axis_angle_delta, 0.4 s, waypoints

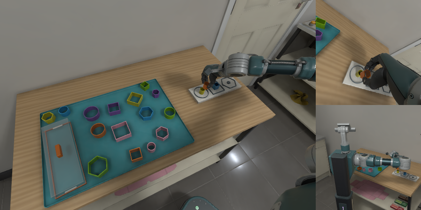R 452 -448 919, 0 0 -100, 82 -58 0, 22, tips 15 27 124, 24 64 125, 6 64 125, -10 42 56, -22 41 51. Base. Camera 289 151 1493, 36 -47 -80, -77 -64 3

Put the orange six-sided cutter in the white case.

position: -5.8 -15.4 -0.7; rotation: 0.01 -0.03 1.00 9.1; gripper: 0.8; thumb: 0.1 1.2 -0.3; index: -0.1 -0.6 -0.2; middle: 0.0 -0.5 -0.2; ring: 0.0 0.0 0.0; little: 0.0 0.0 0.0
base: 0.0 0.0 0.0
